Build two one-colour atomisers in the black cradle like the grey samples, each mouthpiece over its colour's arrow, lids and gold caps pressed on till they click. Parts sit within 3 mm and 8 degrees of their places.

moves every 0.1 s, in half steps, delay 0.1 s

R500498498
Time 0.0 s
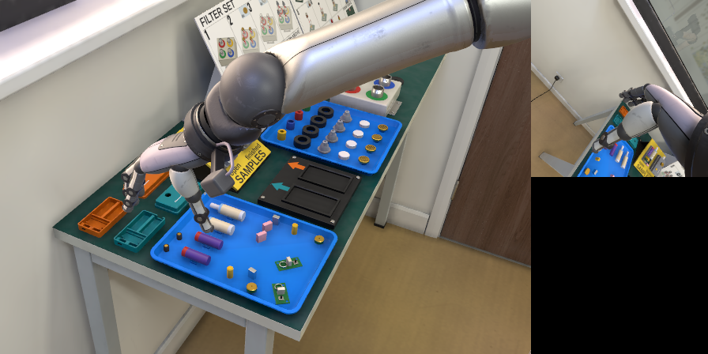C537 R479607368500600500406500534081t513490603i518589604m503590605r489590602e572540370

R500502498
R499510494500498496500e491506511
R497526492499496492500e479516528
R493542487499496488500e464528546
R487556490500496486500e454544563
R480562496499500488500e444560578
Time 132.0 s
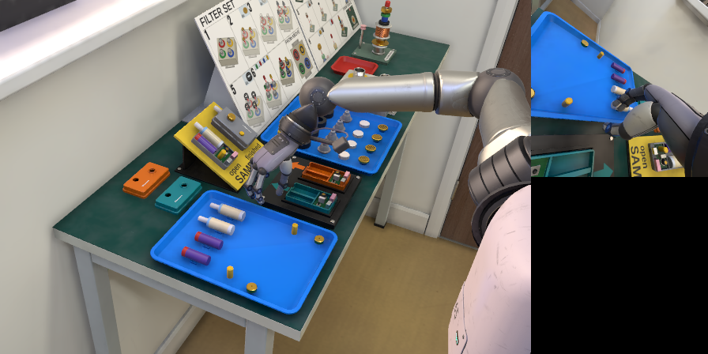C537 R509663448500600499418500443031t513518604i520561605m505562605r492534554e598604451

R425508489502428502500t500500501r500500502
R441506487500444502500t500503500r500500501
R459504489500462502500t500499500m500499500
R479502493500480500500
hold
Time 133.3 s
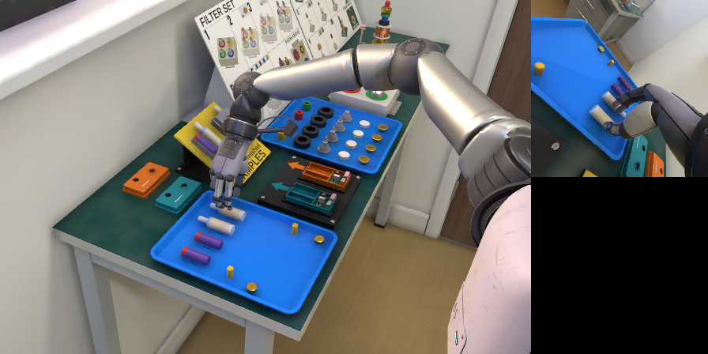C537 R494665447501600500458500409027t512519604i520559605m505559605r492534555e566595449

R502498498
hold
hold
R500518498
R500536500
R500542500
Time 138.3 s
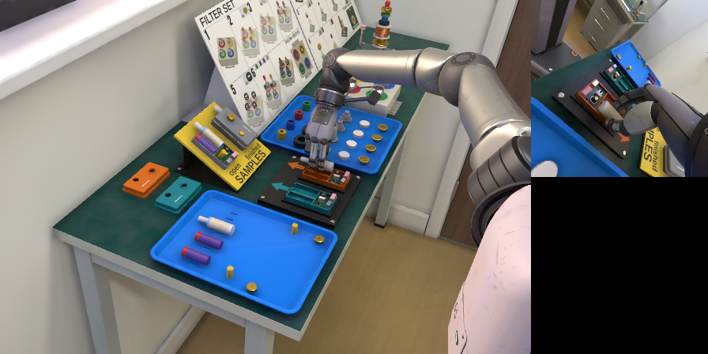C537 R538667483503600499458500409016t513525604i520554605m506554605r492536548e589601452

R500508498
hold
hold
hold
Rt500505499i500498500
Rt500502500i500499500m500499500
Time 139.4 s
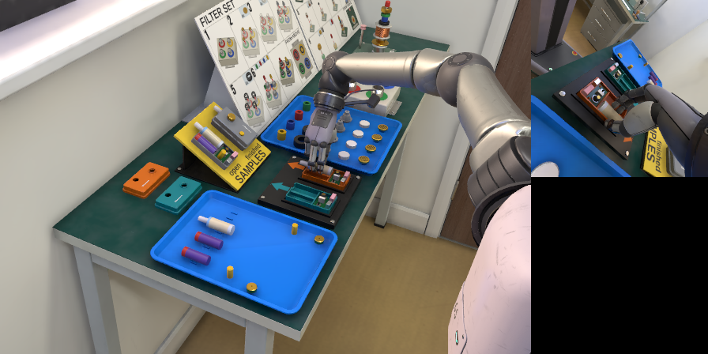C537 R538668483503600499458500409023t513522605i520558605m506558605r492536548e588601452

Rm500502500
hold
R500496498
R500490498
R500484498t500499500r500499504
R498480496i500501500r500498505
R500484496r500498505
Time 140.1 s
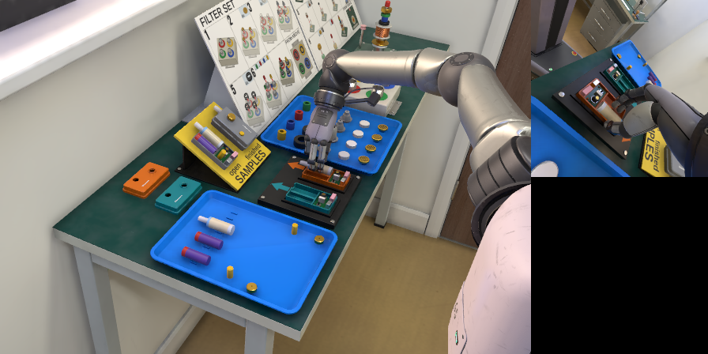C537 R538666483503600499458500409025t513521604i520558605m506559605r492534551e589601452

Rr500500504
R500496498r500500503
hold
hold
hold
R491490489t500499500
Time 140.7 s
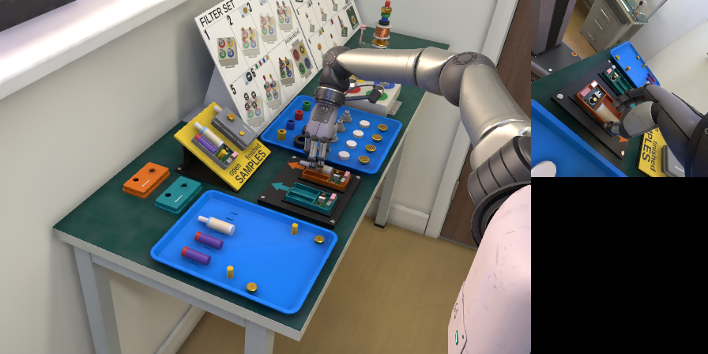C537 R538665483503600499458500409026t513520604i520559605m506559605r492534555e589601452

R479482477
R457470457502500502500
R435462436
R411464415
R395472401
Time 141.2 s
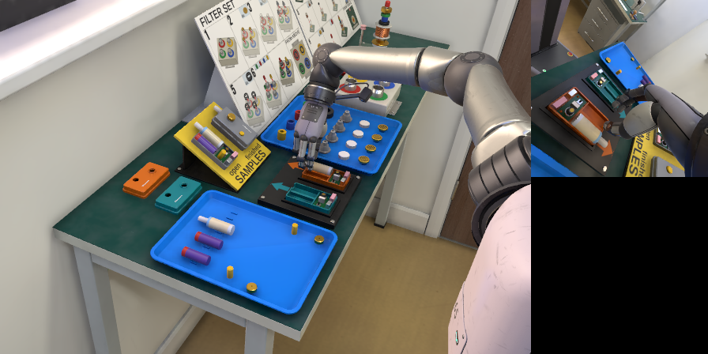C537 R530661475502600500458501409027t512520604i520559605m506559605r492534555e591600452

R386486392500500502500e458482501
R384496389
R385508387500500504500
R386516390
R396524397
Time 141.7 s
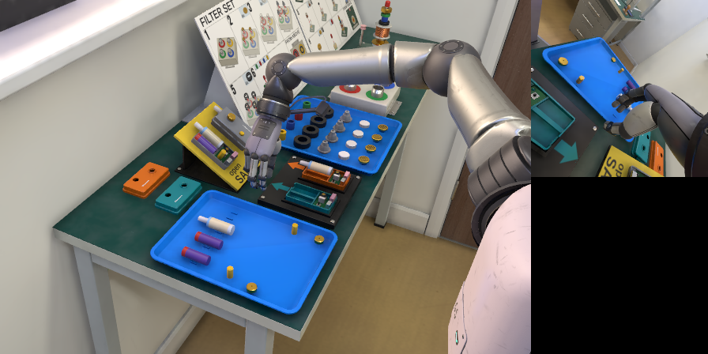C537 R506659453501600500458501409027t512520604i520559605m506559605r492534555e581596452

R408528410
R431526433
R453520454
R477510475
hold
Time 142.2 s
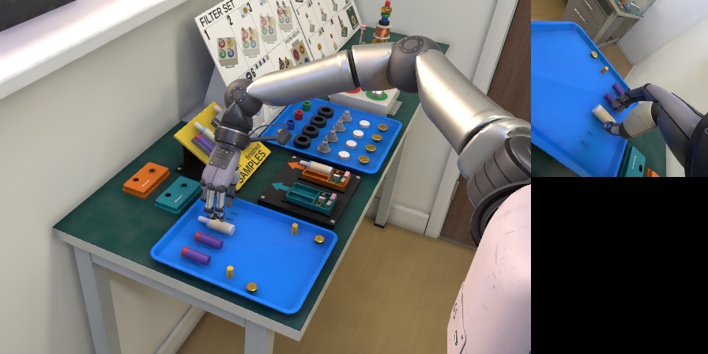C537 R490664437501600500458500409027t512520604i520559605m506559605r492534555e565594448

hold
R498498498502500502500
hold
R500498498
hold
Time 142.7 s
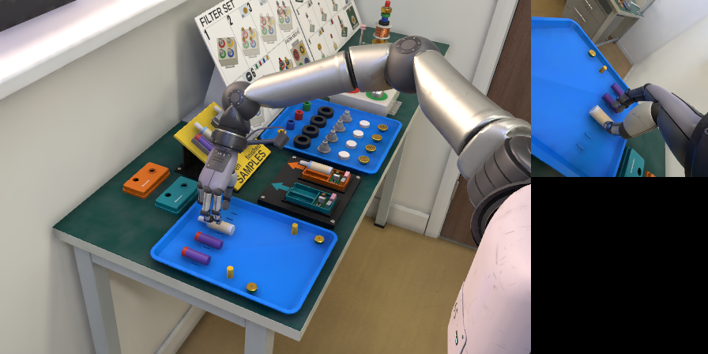C537 R489665437500600501458500409027t512520604i520559605m506559605r492534555e564594448

hold
R500518498
R500536498
R500542498
R500534498
hold
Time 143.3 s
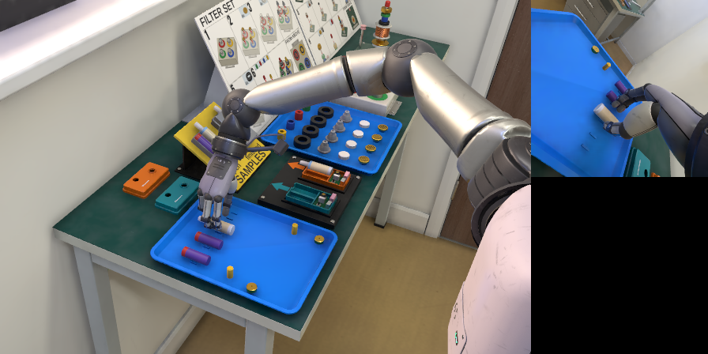C537 R489670437500600500458500409027t512520604i520559605m506559605r492534555e562596448

hold
hold
R500500498
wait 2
Rt500505500i500495500m500495500
hold
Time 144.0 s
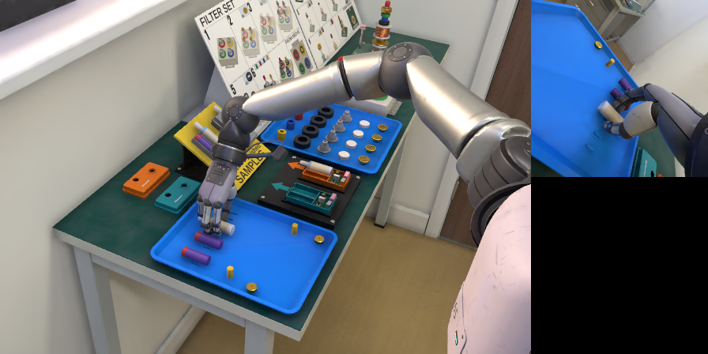C537 R489672437500600501458500409025t513520604i520558605m506558605r492534555e562596447

Rt500505500i500494500m500495500
Rt500504500i500494500m500495500
Rt500499500i500499500m500495500
Rt500503499i499498499m500499499
Rt501508498i499497499m499499499r500500499
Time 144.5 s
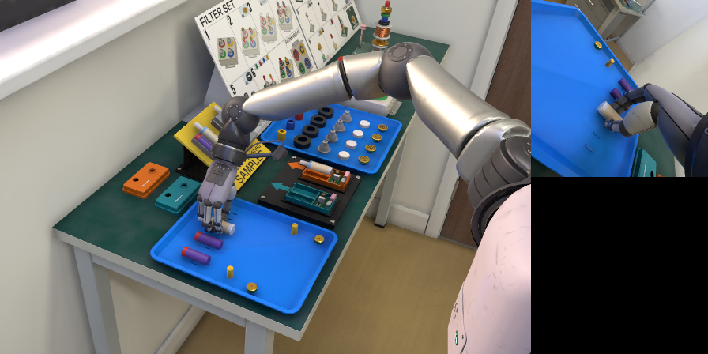C537 R489672436500600501458500409018t512522605i520553606m506552606r492534555e562596447

Rt501510498i499496499r500500497
Rm500497499
hold
Rt501507498r500500498
Rr500500498
hold
Rt500507498r500500498
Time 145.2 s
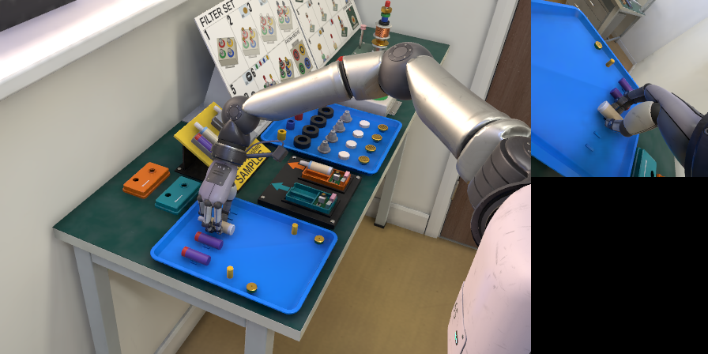C537 R489672437500600501458500409016t513525604i520553606m506553605r492534551e562596447

R500496498
R500484498
R504468500i500495499r500501499
R517448508
R536438520
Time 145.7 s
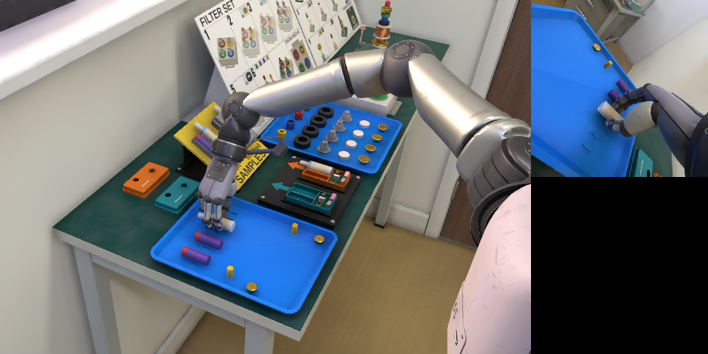C537 R490668437500600501458501409016t512524604i520553606m506553605r492534549e564595448

R567448542
R597468562r500501499
R621486579
R635498587
R635510585
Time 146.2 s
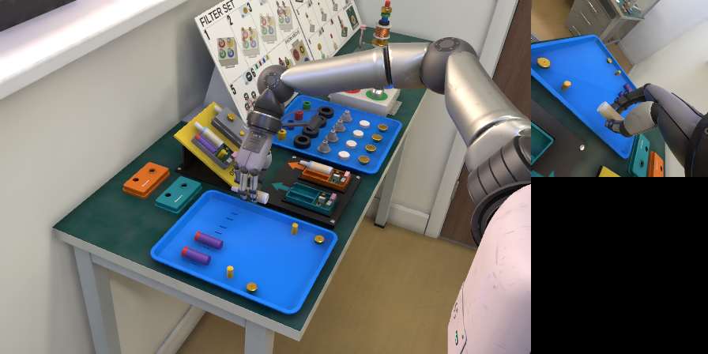C537 R507661449499600501458500409016t512524604i521552606m506553605r492536548e579595451

R624522575
R594524558t502507498
R564520540
R534512522
hold
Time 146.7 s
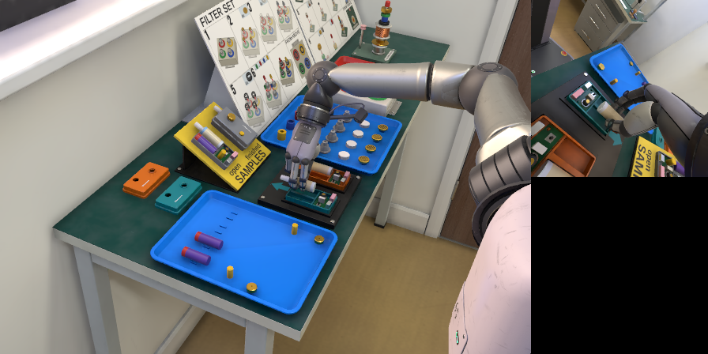C537 R529665463499600500458500409016t513524604i521552606m506553605r492536548e599605451

R504500500500500498500
hold
R500498498
hold
R500500498
R500506498500504498500
R500510498
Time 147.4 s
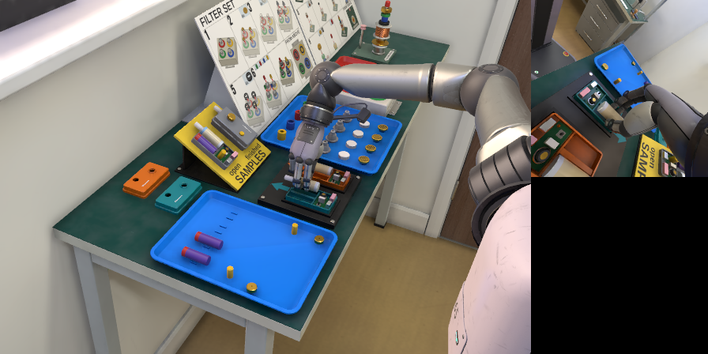C537 R529665463500600500458500409016t513524604i521552606m506553605r492536548e599605451

R500512498
R500510498500502500500
R500510498
hold
hold
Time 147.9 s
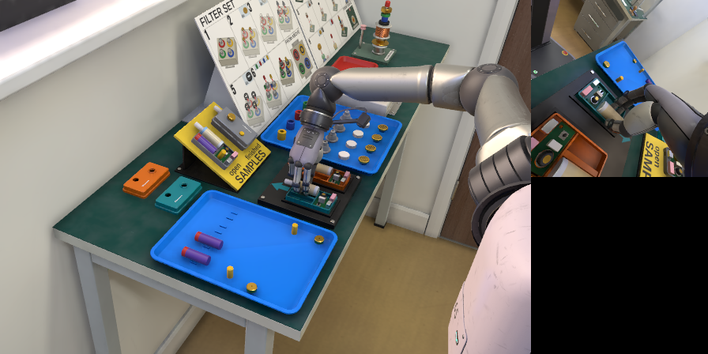C537 R529668463501600500456501410016t513524604i521552606m506553605r492536548e598605451

R500500498
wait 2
Rt501504499i499498499m500498499
Rt500501500i500500501m500500501
Rt500499500i500502500m500502500
Rt500497500i500503500m500503500
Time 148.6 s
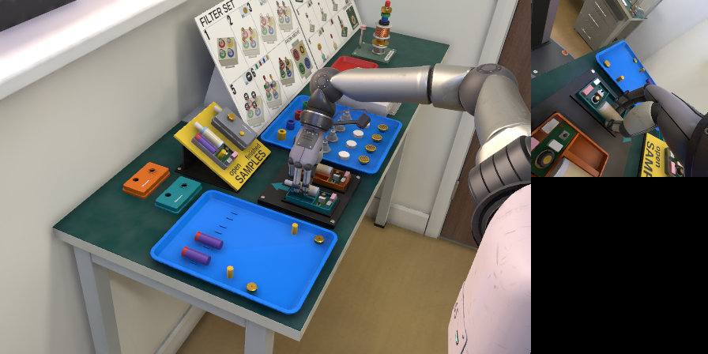C537 R529668463501600500456501410017t513524604i520553606m506553605r492536548e598605451

Rt500496500i500504499m500504499
Rt500497500
Rt500499500i500505500m500503500r500499502
Ri500503500r500499504
R498496498r500499505
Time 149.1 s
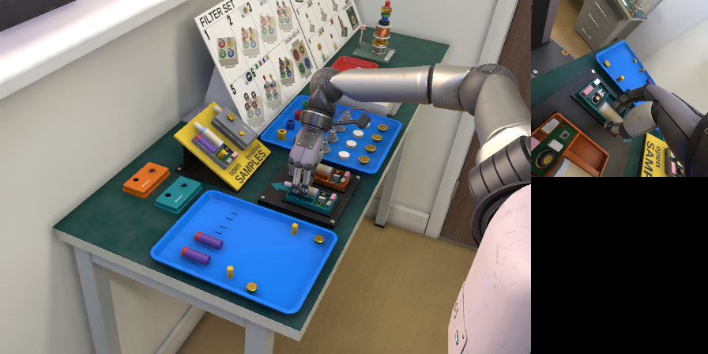C537 R529668463501600500456501410025t513520604i520558606m506558605r492535548e598605451

R498492498r500499505
R500488498i500499500
R500482498
R500482498r500500501
hold
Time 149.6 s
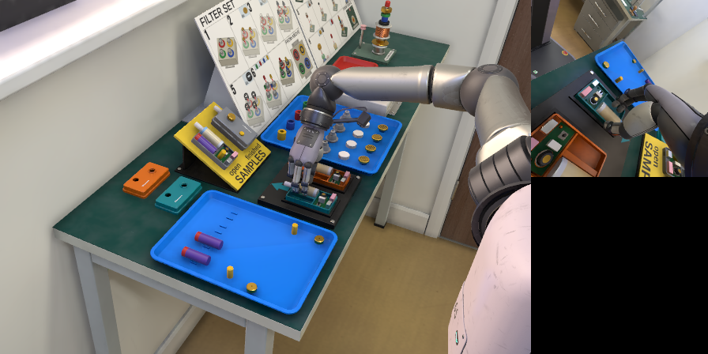C537 R529666463501600500456501410026t513520604i520559606m506559605r492534555e599605451

hold
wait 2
Rt500499500i499502500m499499500
Rt500493501i499509501m499493497
Rt500482501i497520501m499484482
Rt500474500i495525499m500479466
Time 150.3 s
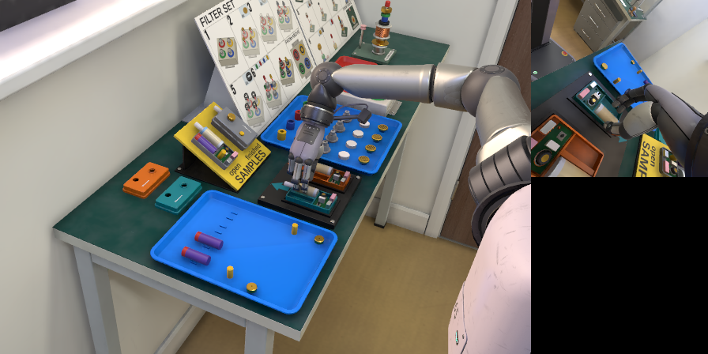C537 R529665463501600500456501410028t512519605i520561606m505557605r492534555e599605450

Rt500476498i494521497m500486464
Ri497512497
Ri497505498
Rm500500496
hold
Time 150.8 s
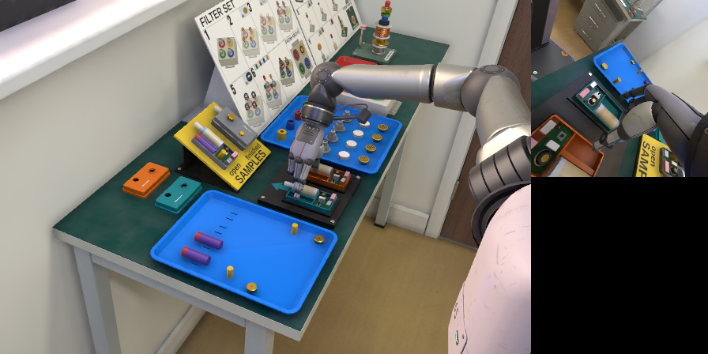C537 R529665463501600500456501410060t512490603i513589604m505537564r492534555e599605451

R497496496500504500500t501508501i500486502
R489492491500510500500t500511501i500484502
R476486479500524500500t500514501i500491501
R460480465500540500500t500505500i500496500
R441478451500558500500t500505500
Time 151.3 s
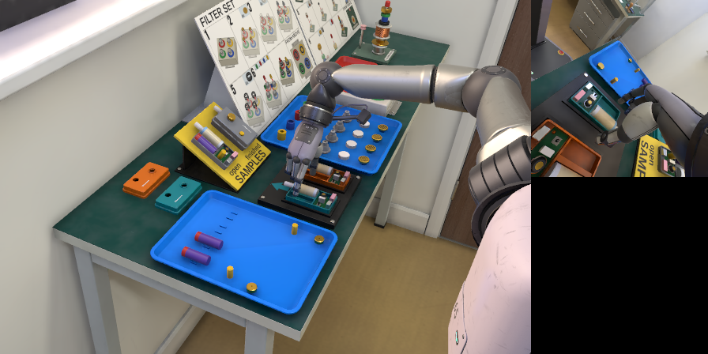C537 R528664462501600500451501413043t513500605i513575606m505537562r492534555e600606450

R427478439500572500500t500503500i500495500
R418482432500582502500i500499500
R414490429500586502500t500504500i500496500
R414494427500586502500t500501500i500501500
R416498428500584502500t500499500
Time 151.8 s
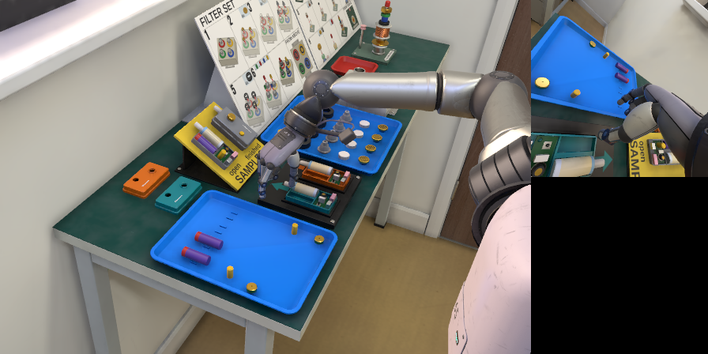C537 R511661449502600500411502454035t513506605i513571605m505537562r492534555e601606450

R416502429502582504500
R418506430502580504500t500499500
R420508430502578504500e398454508
R425510435500572504500
R432510442500566504500
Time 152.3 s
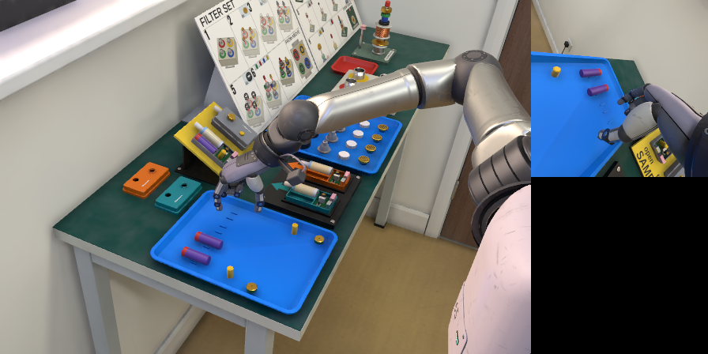C537 R494662434502600500401502512037t513505605i513573605m505537562r492534555e583597452

R447508457500550504500
R465504472500534502500
R482502484500518502500
hold
hold
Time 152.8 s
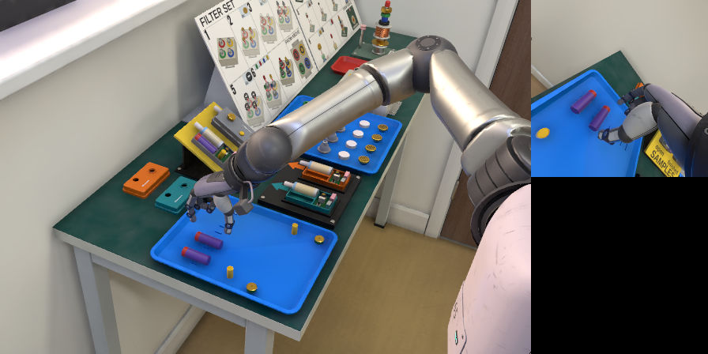C537 R485664427500600500408501540037t513505605i513573605m505537562r492534555e570594450

R500498498
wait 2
R500510498
R500530498500502500500
R498542498
R498538498
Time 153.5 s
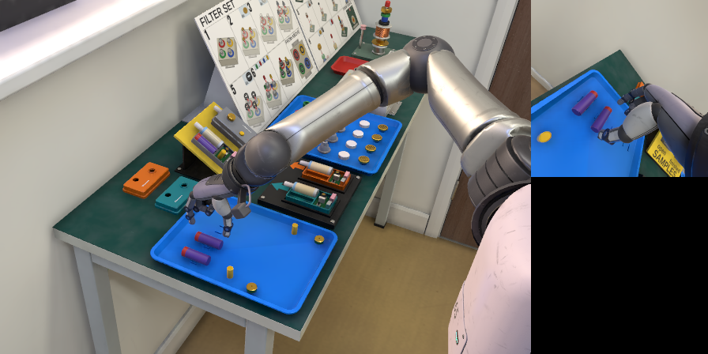C537 R485666427500600500409500541037t513505605i513573605m505537562r492534555e569594450

R500524498
hold
hold
R500500498
hold
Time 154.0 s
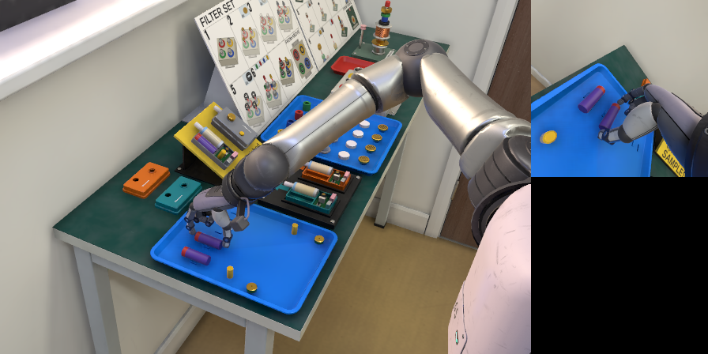C537 R485671427500600500409500542037t513505605i513573605m505537562r492534555e567596449

hold
Rt500504500i500496500
hold
Rt500504500i500496500
Rt500504500i500495500
Rt500499500
Rt500501500i500498500
Rt500506500i500495500m500500498r500500498
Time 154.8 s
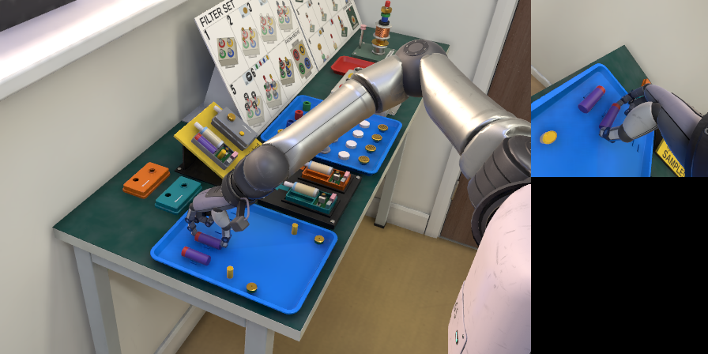C537 R485671427500600500409500542032t513508605i513568606m505537562r492534555e567596449

Rt500508500m500500497
Rt500508499i500494499r500500497
Ri501494499m500500497
Rr500500498
Rt500506500m500500497r500500498
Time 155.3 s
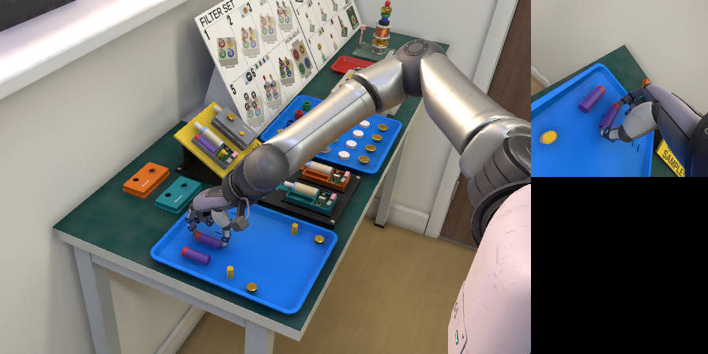C537 R485671427500600500409500542030t513510604i512568605m505537559r492534552e567596449

hold
hold
R500486498m500500498r500501499
R502470500
R511444507
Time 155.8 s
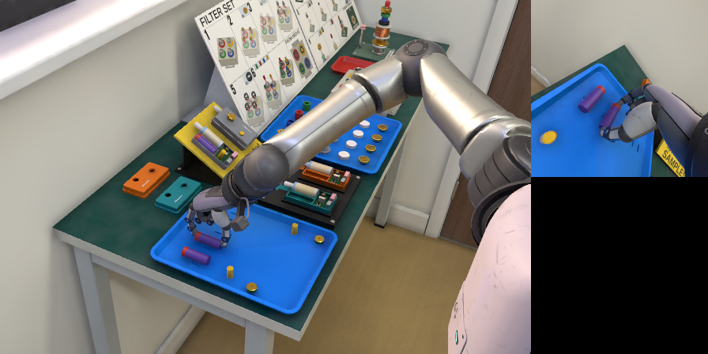C537 R485670427500600500409500542030t513509605i513568605m505537555r492534550e568595449

R524428521
R549430544
R573446567
R594470588
R609486600
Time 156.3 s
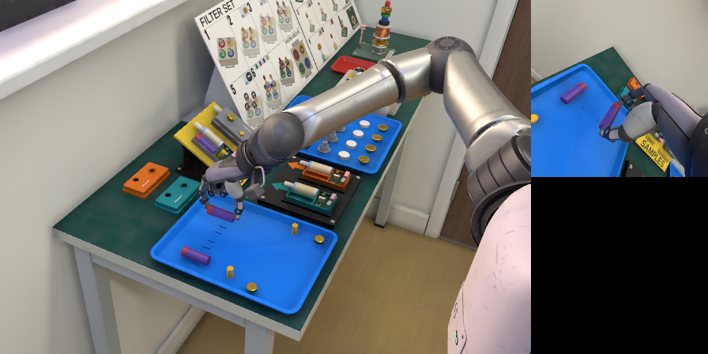C537 R493657436500600500409500542030t513509605i513568605m505537555r492535550e588598452

R616498607
R620502609
R620512611
R618522611
R610532604
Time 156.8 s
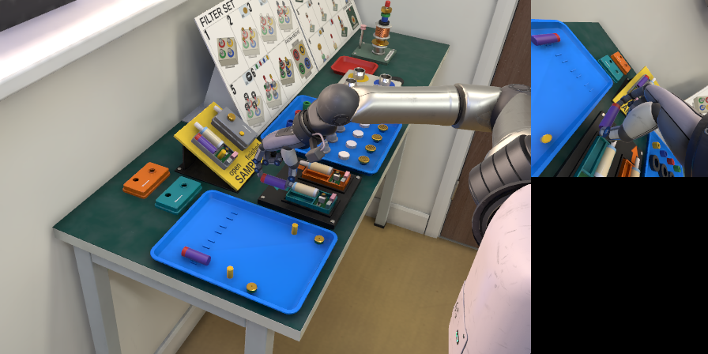C537 R516657457500600499409500542030t512509605i513568605m505537555r492535550e612613446

R596536592
R572530569
R549522546
R525512523
hold
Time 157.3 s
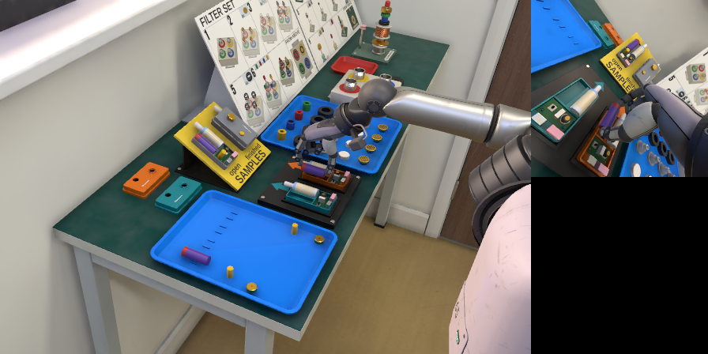C537 R535664475500600499409500542030t512509605i513568605m505537555r492535550e625620437

hold
Rt501507500i500494500r500501499
hold
hold
hold
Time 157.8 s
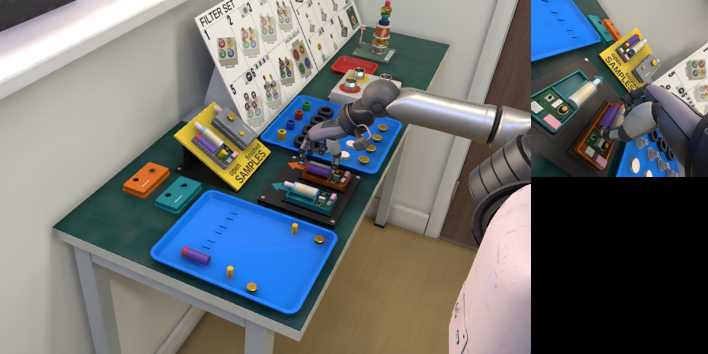C537 R536665476500600500409500542030t513510605i513568605m505537555r492536549e625620437

hold
hold
R496498498
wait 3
R500504498
R500510498502498502500
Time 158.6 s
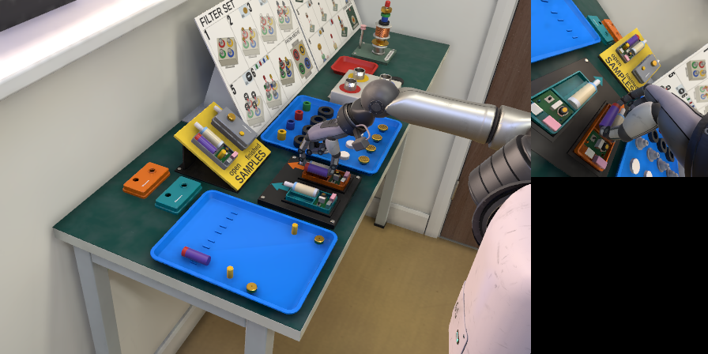C537 R536665476500600500409500542030t513510605i512568605m505537555r492536549e625620437

R500510500
R498506500
R496502502500500502500
hold
R498502500
